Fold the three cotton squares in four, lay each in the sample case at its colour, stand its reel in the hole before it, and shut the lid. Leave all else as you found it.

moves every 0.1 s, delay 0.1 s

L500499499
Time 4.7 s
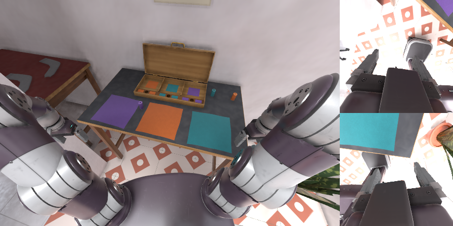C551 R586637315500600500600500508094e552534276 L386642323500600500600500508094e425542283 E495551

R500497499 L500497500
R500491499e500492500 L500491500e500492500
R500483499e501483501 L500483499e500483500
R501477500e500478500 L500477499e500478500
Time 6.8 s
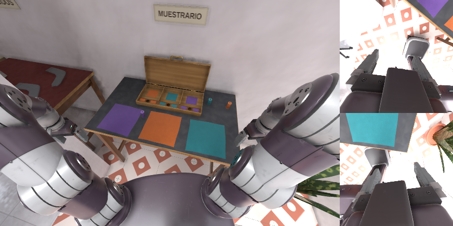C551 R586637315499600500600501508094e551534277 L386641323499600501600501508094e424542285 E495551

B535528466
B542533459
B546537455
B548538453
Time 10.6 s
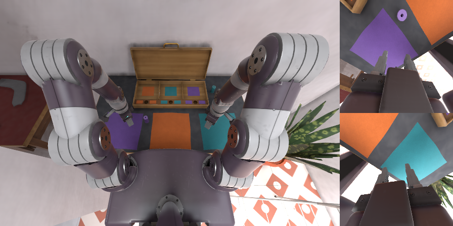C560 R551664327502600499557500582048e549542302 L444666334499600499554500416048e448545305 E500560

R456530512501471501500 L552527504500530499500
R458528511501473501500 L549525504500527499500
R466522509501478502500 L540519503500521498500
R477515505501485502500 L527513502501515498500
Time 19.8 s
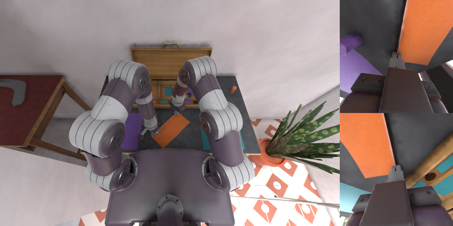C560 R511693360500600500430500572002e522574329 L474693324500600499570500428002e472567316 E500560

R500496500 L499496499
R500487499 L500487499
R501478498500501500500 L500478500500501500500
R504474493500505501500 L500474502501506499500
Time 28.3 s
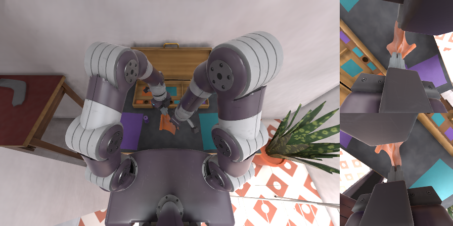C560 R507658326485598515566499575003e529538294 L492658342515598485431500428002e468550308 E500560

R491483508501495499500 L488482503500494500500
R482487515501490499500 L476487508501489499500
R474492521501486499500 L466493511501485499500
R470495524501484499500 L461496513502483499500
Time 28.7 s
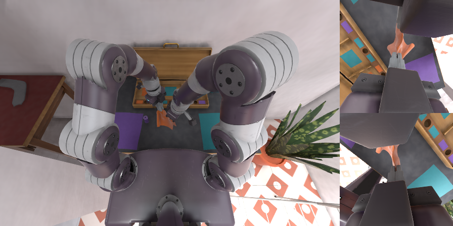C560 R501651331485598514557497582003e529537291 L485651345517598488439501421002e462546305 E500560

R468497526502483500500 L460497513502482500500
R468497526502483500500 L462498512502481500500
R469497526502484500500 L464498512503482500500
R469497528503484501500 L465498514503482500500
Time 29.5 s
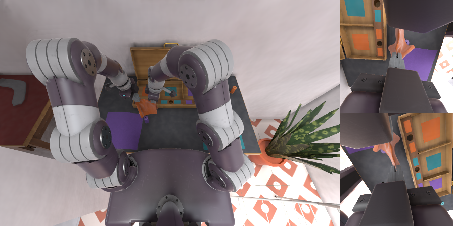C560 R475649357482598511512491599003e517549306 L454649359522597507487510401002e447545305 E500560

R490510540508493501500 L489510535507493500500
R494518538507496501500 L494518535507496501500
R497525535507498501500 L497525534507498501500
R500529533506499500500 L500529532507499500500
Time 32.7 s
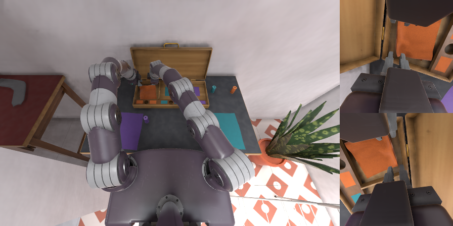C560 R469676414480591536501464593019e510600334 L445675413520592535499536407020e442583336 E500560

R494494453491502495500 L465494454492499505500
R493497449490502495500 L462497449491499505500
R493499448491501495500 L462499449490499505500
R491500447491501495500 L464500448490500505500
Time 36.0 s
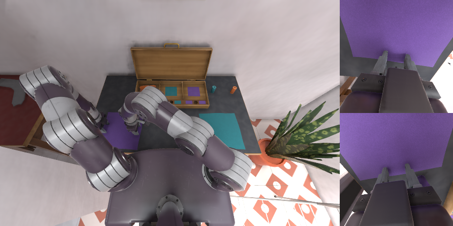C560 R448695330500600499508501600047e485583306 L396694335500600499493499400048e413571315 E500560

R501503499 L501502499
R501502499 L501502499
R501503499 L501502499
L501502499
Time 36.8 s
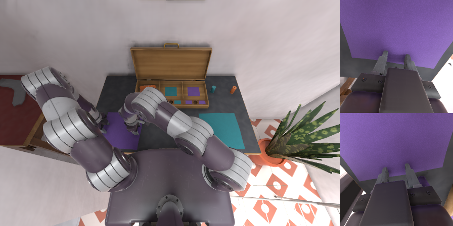C560 R447695331500600500508500600047e484584307 L396695335500600500493500400048e412573316 E500560

R501504499500500500490 L500503499501501499490
R501504499500500500490 L500503499500500500490
R501504500500500500490 L500504501500500500490
R501504500500500500490 L500503501501500500490
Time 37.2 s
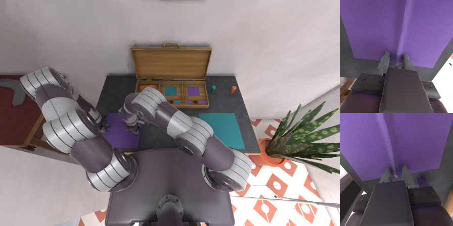C560 R447695331500600500508500600029e484585307 L396695335500600500493500400029e411573316 E500560

R501504500500500500490 L501503500500500500490
R502504500500500500490 L501503501500500500490
R502504500500500500490 L501503501501500500490
R502504499500500500493 L501503500501500500491
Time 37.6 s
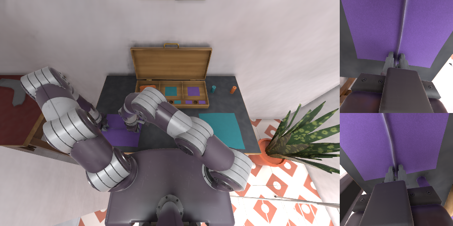C560 R447695331500600500508500600011e484584307 L396695335500600501493501400011e411573316 E500560

R502504499500500500494 L501503500500500500494
R502503500 L501502500500500500495
R502501500 L501500500
R502495500 L501494500
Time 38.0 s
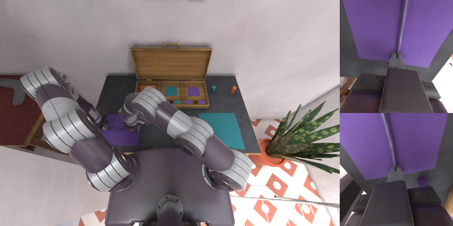C560 R447695331500600500508500600002e484584307 L396695335500600501493501400002e412572316 E500560

R501489500 L501488500
R501489499 L501489499
hold
hold
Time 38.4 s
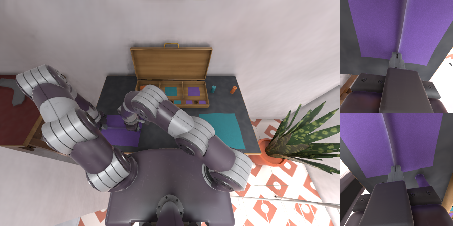C560 R448692330500600500508500600002e485582306 L396692335500600501493501400002e413570314 E500560

hold
hold
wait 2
R502499499
hold
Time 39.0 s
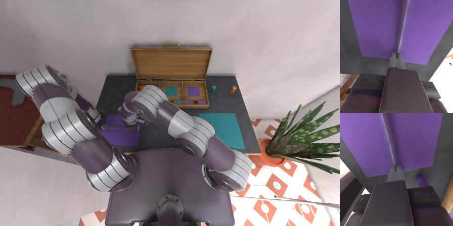C560 R448692330500600500508500600002e485582306 L396692335500600501493501400002e413570314 E500560

hold
R501487499 L501487500
R501473499 L501472500
R501459499 L501458499
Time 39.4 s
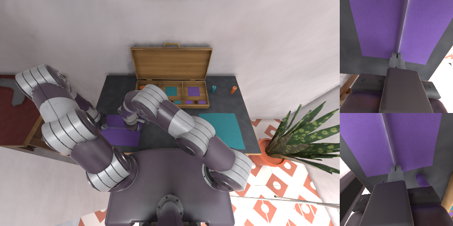C560 R448690330500600500508500600002e486580305 L396690335500600501493501400002e414568313 E500560

R503450499 L503450498499500500500
R513452500499498499500 L513452495498499500500
R525461502498494499500 L525460491497497500500
R539476505496490500500 L539476486496494499500
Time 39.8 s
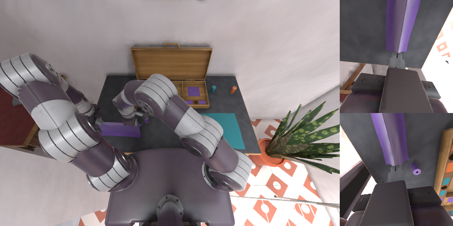C560 R450671331500600499507501600002e493566302 L399671334500600500493500400002e422554305 E500560

R549491506495487500500 L549491482495491499500
R552499505495486499500 L553498481495491499500
R550500504496487498500 L553499481495491499500
R550500504496487498500 L554499480495491498500
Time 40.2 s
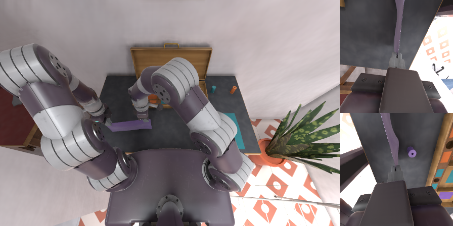C560 R469665333500600493489507599002e504557304 L417665327500600494505494400002e433546301 E500560

R548499504496487498500 L553499479496491498500
R548499504496486498500 L554499480496490497500
R547499504497487498500 L554499481496491497500
R546500504497487497500 L554499482496491497500
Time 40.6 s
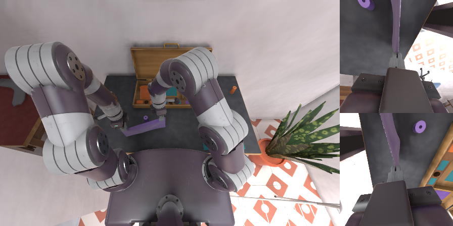C560 R490665335503599487469513594002e514553308 L441664319503599488519487403002e445544299 E500560

R545500504497487496500 L554499482496491496500
R544499503497487496500 L553499481496491496500
R543499503497488496500 L553499481496491496500
R542499503497488496500 L553499482497491495500
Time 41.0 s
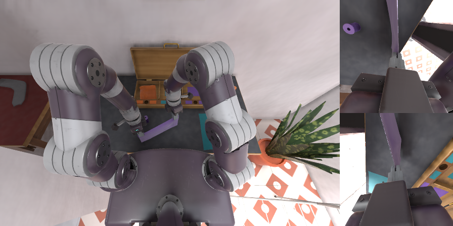C560 R510665337509598483451520585002e522552311 L465665312508598483531482407002e457543297 E500560

R541499503497487497500 L553499483497492495500
R540500503497488497500 L552499484497492495500
R534503504498489496500 L546502487497492496500
R514511509500493498500 L523510498498495498500
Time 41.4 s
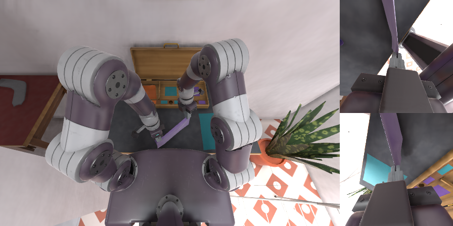C560 R527665338516597480437526573002e530551314 L488665305515597482542477412002e468544294 E500560

R493520517502497500500 L497519511500497499500
R479523524505499503500 L481523520503495502500
R473523527507500505500 L473523524505492506500
R474524525508500506500 L473525523505487509500
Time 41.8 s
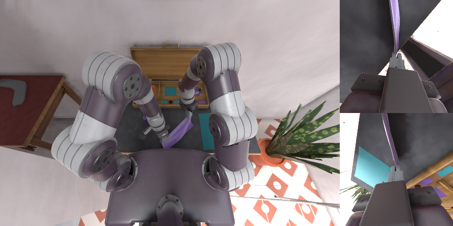C560 R527673345516597482432524569002e529558320 L491672309516597483548478415002e471550300 E500560

R476526523509500507500 L476527521505484510500
R479528521508500507500 L479528519506487509500
R481528518507500507500 L481528517506491507500
R484524515507500506500 L484525513506495506500
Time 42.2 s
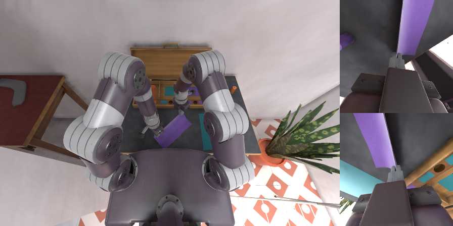C560 R517685356507599493430511571002e525568326 L480684320506600493566491426002e471558311 E500560

R487519512506501504500 L487521509505498505500
R492510506 L492512504503499503500
R497503502
R499500500501500501500
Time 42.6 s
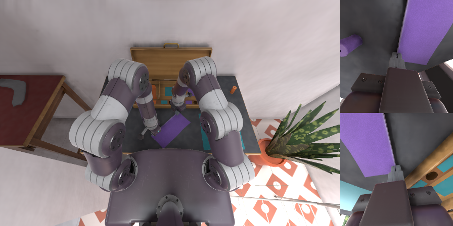C560 R512693360502600499430502571002e523575329 L475693325501600499570499429002e472566316 E500560

R500499499
hold
hold
R499498500500500501524 L499499498500500500524
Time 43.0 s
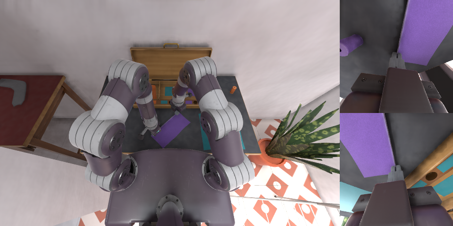C560 R512694361501600499430501571002e523575330 L475693325500600500570500429002e472566316 E500560

R499496500 L500496498
R499487499 L500487499
R500477497500502500500 L500479499500501500500
R504472493500506500500 L499475502500506500500
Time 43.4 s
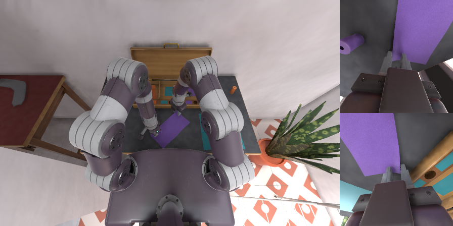C560 R512691361500600499429500571026e523573329 L475690325500600500570500429026e472564316 E500560

R508474486499512501500 L499476505500512500500
R512485476499521502500 L499486511501521499500
R515495467498529502500 L501496516501529498500
R513499463498533502500 L504501517501533497500
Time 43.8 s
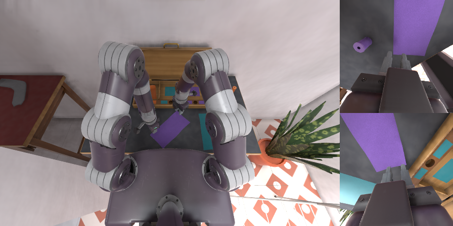C560 R515681355498600499444500583026e527563323 L474681328501600500556500417026e470555317 E500560

R509501463499533503500 L508502516501533496500
R503502464499533504500 L513503515501532496500
R499502467499532504500 L518504514501532496500
R496503470499532504500 L523506511500533495500
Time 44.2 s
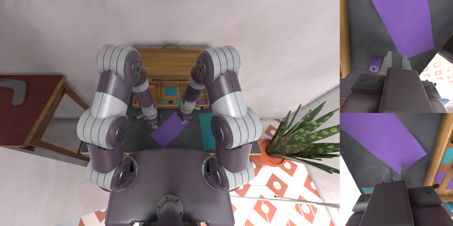C560 R519682339493600500492499600026e530558318 L478682336507600500509499400026e469557318 E500560

R493504473500532505500 L527508507500532494500
R490504477501532506500 L529510502499531494500
R488504481502532506500 L530510498498531494500
R490505486502529505500 L528512495498529495500e517516508
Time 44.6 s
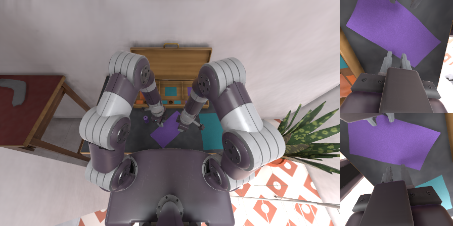C560 R516683328487599506541500591026e530560306 L489686339513599493459499409026e474564320 E500560

R492504491502524504500 L523513492498524496500
R495502495501515502500 L514515494498515497500
R497500498500505501500 L505514497499506498500
R497500501 L498508501
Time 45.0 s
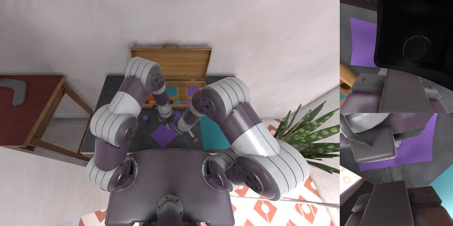C560 R512685324486598515571500571026e530563295 L499692337514598485429499429026e480571323 E500560

R497499502500500500500 L495502504
R497499501 L494502505
L494500505
L495494503
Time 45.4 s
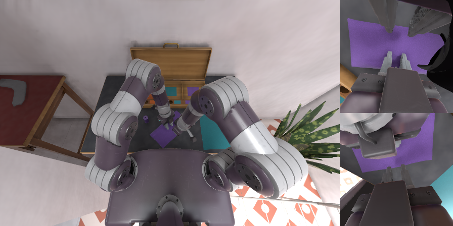C560 R511685325486598514571500570026e530563297 L498694338515598485428500430026e479573325 E500560

L496486503
L491478508
L486476513
L489484509
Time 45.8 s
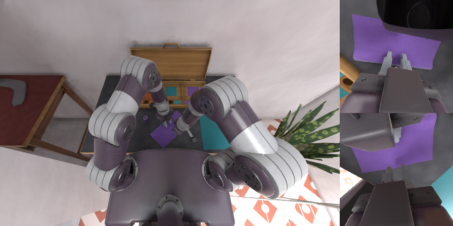C560 R511685325486598514571500570026e530563296 L495689341515598485429500430026e476569324 E500560

hold
hold
hold
hold
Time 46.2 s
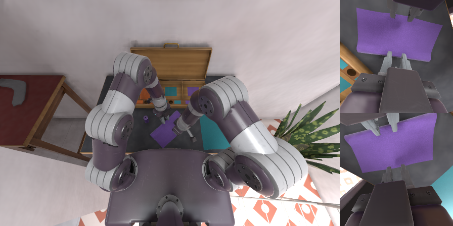C560 R511685325486598514571500570026e530563296 L493685343515598485429500430026e473566323 E500560

hold
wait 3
R499500499
hold
hold
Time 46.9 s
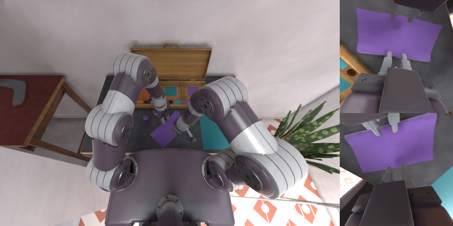C560 R511685325486598514571500570026e530563296 L493685343515598485429500430026e473566323 E500560

hold
R499503499500500500522 L500500500500500500522
R497510499500499500500 L500502499
R496515499500498500500 L500503499
R496516498500498500500 L500503499
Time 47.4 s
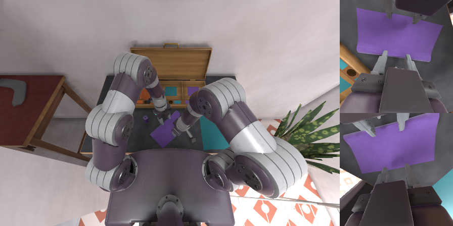C560 R510688325486598514571500571048e529566297 L493685343515598485429500430048e474567324 E500560

R497512498 L500505498
R499506499501499500500 L500509498
R500502500 L501512499
R499501500 L501512499501499500500
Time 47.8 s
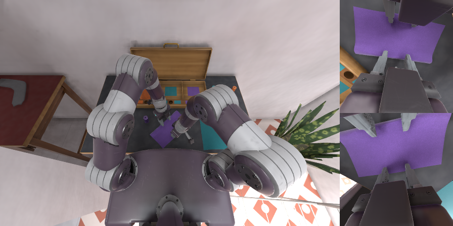C560 R509693325486598514569500572048e528571297 L493688343515598484429500430048e474569325 E500560

R499502500 L500510498
R500502499 L500506498
R500502499 L500503499500500500500
R499502499 L500502499
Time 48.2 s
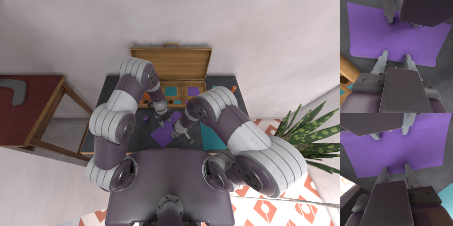C560 R509694325485598514569500572048e528572296 L493693343515598485429500429048e475572326 E500560

L500502499
L500502499
L500502499
L500503499
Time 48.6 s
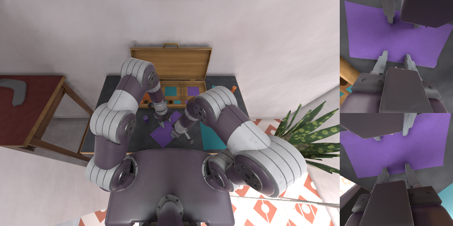C560 R508694325485598514569500572048e528572297 L493694343515598485429500429048e475573327 E500560

R500502500
hold
hold
R499503499500500501490 L500503499499500500490
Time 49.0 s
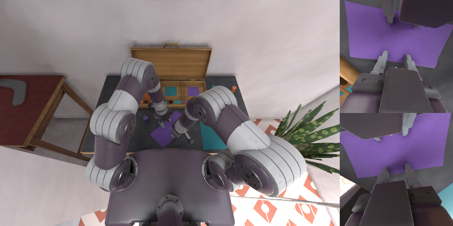C560 R509694325485598514569500572048e528573297 L493694343515598486429500429048e475574327 E500560

R499503499499500501490 L500504499499500500490
R500503499499500500490 L500504498500500500490
R500503499500500500490 L500504498500500500490
R499503498500500500490 L499504497499500500490
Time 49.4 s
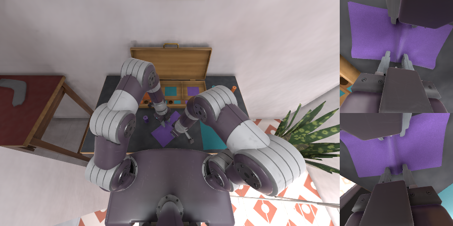C560 R509695325485598514569501572030e528573298 L493694343515598486430501429030e475573327 E500560

R499503498500500500490 L499504497499500500490
R500503499499500501490 L499504498499500500490
R500503500499500501490 L500504498499500500490
R500503500500500500492 L500504498499500500491
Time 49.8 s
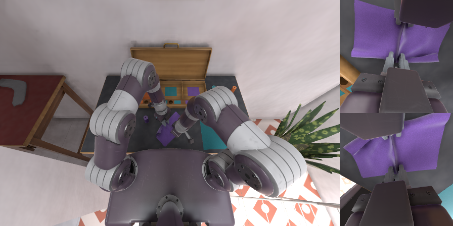C560 R509694325484598513569501572011e529573298 L493694343515598486430501429013e475573327 E500560

R500503499500500500494 L500504498499500500493
R499502498 L499503498499500500495
R500500499 L499500498
R500494499 L499494498
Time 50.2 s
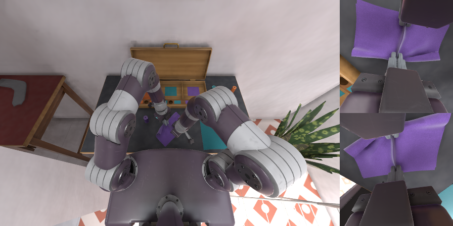C560 R508694325484598513569501573003e528573297 L493694343515598486430501429006e475573327 E500560

R500488499 L499489498
R500490499 L500491498
hold
L500499499
